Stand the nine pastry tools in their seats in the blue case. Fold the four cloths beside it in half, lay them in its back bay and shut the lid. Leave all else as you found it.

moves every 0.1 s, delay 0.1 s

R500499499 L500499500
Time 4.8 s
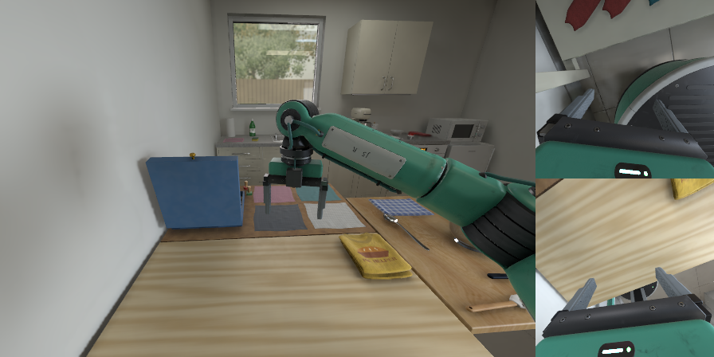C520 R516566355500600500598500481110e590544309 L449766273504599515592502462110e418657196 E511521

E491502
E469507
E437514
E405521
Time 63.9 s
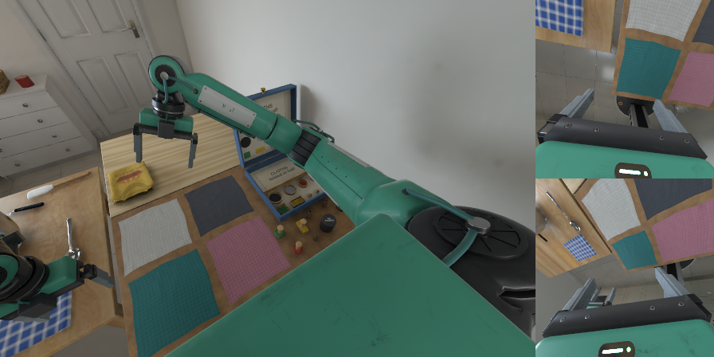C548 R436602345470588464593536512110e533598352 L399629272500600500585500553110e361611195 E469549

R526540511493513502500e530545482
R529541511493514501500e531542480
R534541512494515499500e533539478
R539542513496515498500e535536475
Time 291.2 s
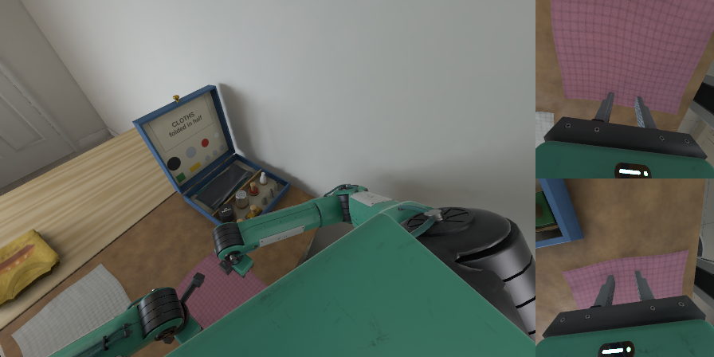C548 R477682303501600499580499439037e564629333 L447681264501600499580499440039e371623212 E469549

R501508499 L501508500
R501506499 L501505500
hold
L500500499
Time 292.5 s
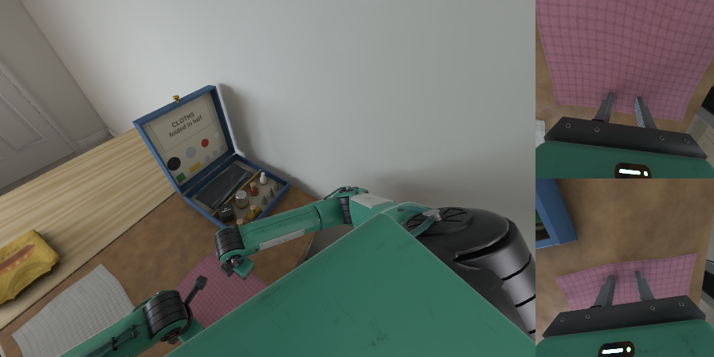C548 R477686303500600500580500439037e565629332 L448686264501600500580499440039e372624212 E469549

hold
hold
L501503499
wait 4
R500502499
L501502499
R501502499500500500496 L501502499500500500496
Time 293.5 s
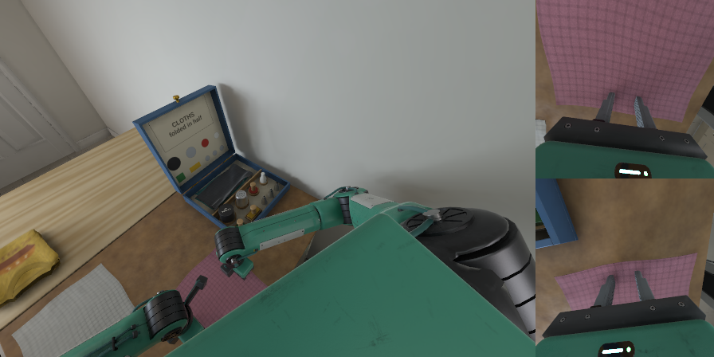C548 R477686303501600500580499439037e564629332 L447686265500600499580500440037e372624212 E469549

hold
R501502499
hold
R501502499500500500495 L501502499500500499495
hold
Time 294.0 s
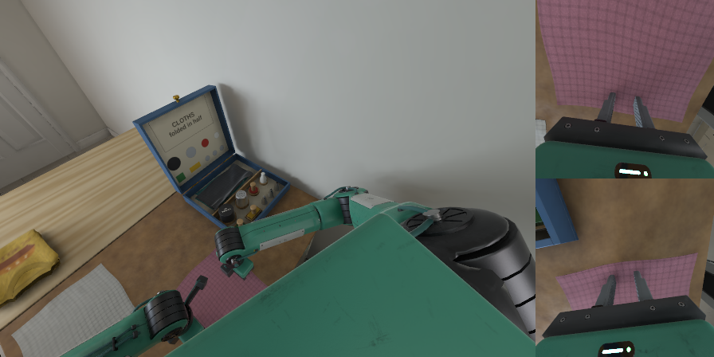C548 R477686303500600500580500439030e565629332 L448686265500600500580500440030e372624212 E469549

R501503499 L501502499500500500500
hold
R501502499500499500495 L501502499500500500496
hold
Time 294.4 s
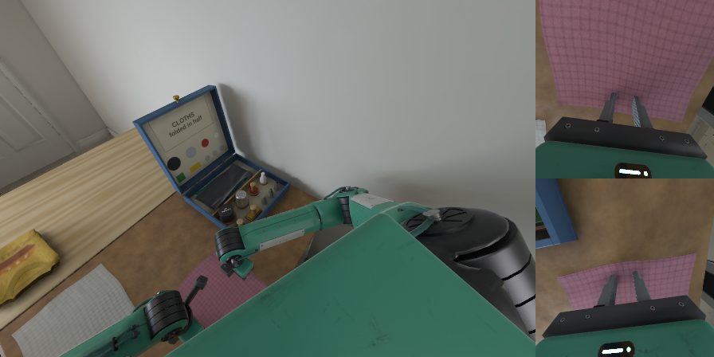C548 R477686303500600500580500440026e565629332 L448686265500600500580500440026e372624212 E469549

R501503499500500500500
hold
R501502499500500500496 L501502499500500500495
hold
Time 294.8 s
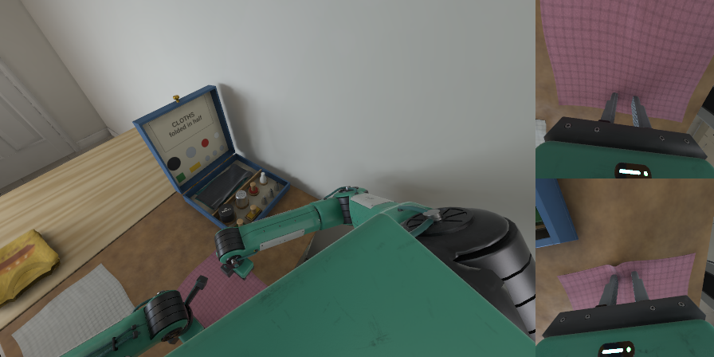C548 R477686303500600500580500440022e565629332 L448686265500600500580500440022e372624212 E469549

hold
L500503499
R501503499500500500495 L500502499500500499495
hold
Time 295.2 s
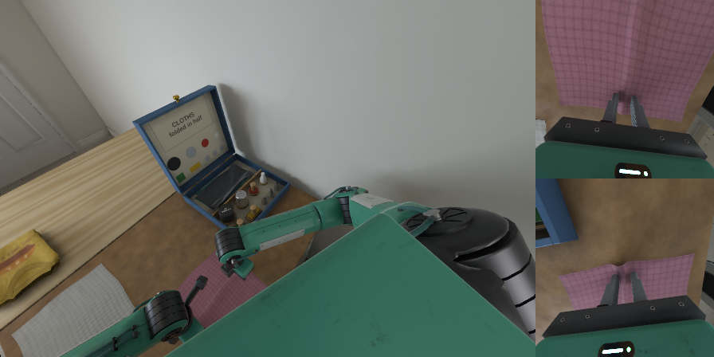C548 R477686303500600500580500440018e565629332 L447686265501600500580499439018e372624212 E469549

L501502499500500500500
R501502500 L501503499
hold
hold
R501502500500500500495 L501502499500500500496
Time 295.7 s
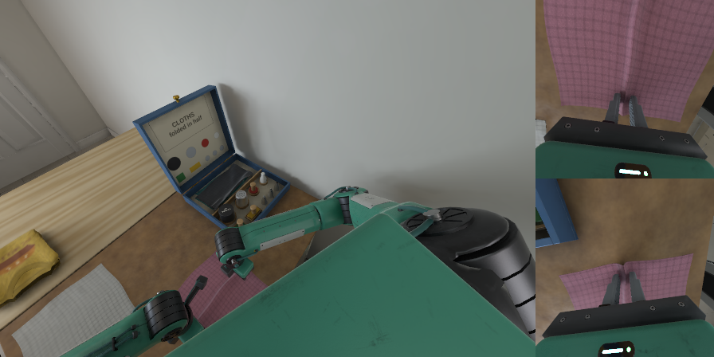C548 R477686303500600500580500440018e565629332 L448686265500600500580500439018e372624212 E469549

hold
R501503499
hold
R501502499500500500495 L501503499500500500495
hold
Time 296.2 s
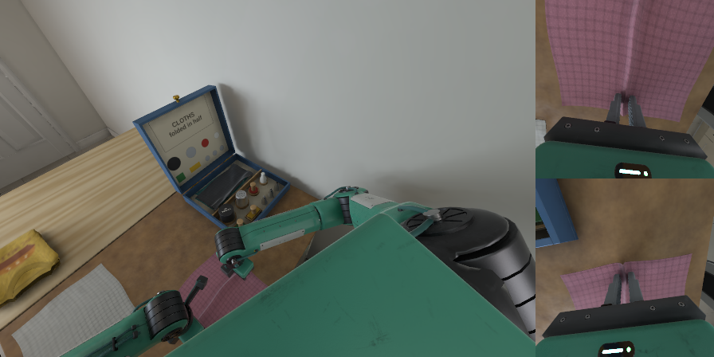C548 R477686303500600500580500440014e565629332 L448686265500600500580500439014e372624212 E469549

hold
R501503500 L500502499
R501503500500500500497 L500502499500500499497
L501502499500500500497
R500502500500500500504 L501502499500500500500
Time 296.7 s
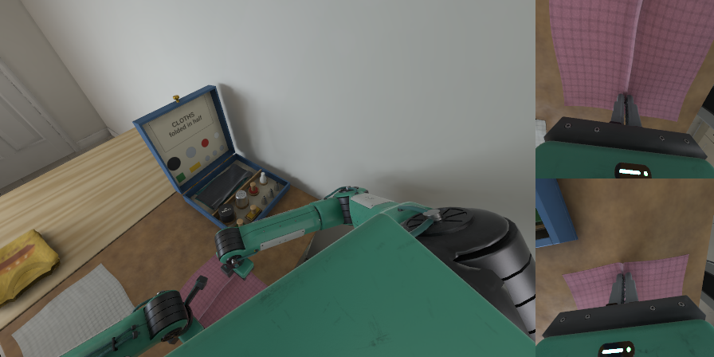C548 R477686303500600500580500440003e565629332 L447686265501600500580499439004e372624212 E469549

hold
R500502500500500500495 L501503499500500500495
hold
R501503500 L501502499
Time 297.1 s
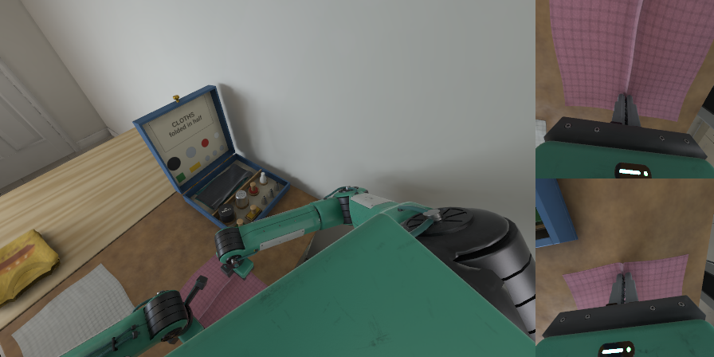C548 R477686303501600500580499440002e564629332 L447686265500600500579500439002e372624212 E469549

hold
R501502500
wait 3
R500498500 L501498499
R500493499 L501493499
R501485499 L500485499
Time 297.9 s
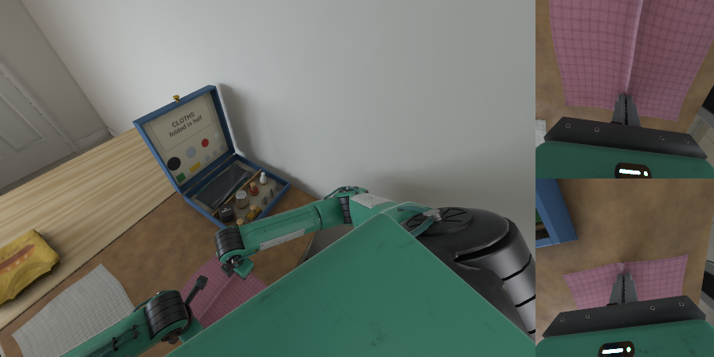C548 R477685303500600500580500440002e565629332 L448685265500600500579500439002e372624212 E469549

R501479499 L500479499
R501474499 L501474499
R500471499 L501472499
R500471499 L500471499
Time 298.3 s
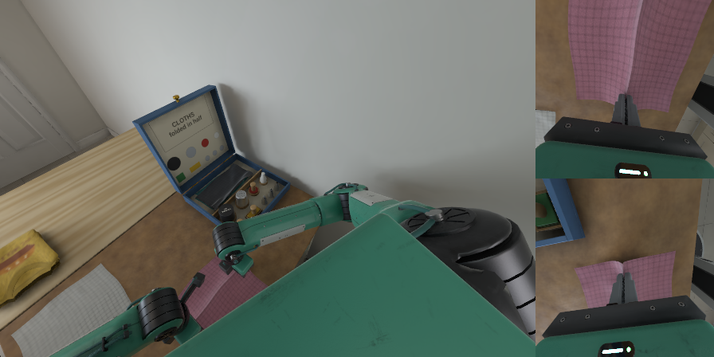C548 R477675303500600500580500440002e563626335 L448675264500600500580500439002e370622214 E469549

R501471499 L500470499
R501470500e491485515 L501470499
R501471499e490480518 L501471500
R499472500e489478518 L499472501
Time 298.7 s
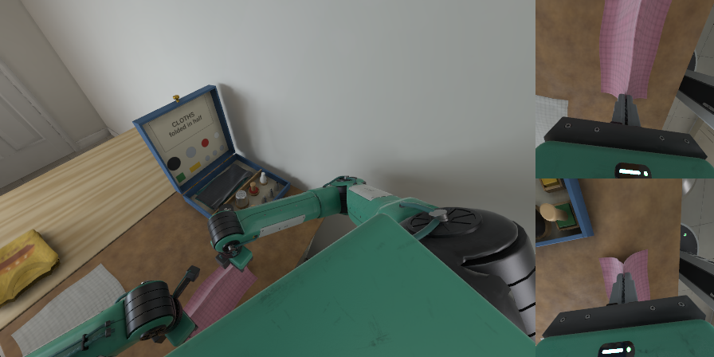C548 R477662303500600500580500440002e560620341 L448662264500600500580500439002e369619218 E469549

R496475502500500500500e487477518 L496475502
R491480506e485476518 L491480506
R485485510501500501500e484476516 L485486510501500501500
R480489514e485483511 L480490514
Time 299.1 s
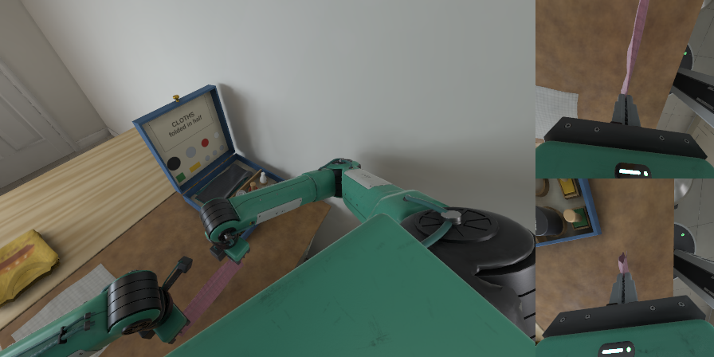C548 R474652305500600500580500440002e554610349 L445652267500600500580500439002e366615220 E469549

R478492515 L478492516
R478493516501500501500 L478493516501500501500
R478492516501500502500 L478493516501500502500
R478492516501500502500 L477492516501500502500
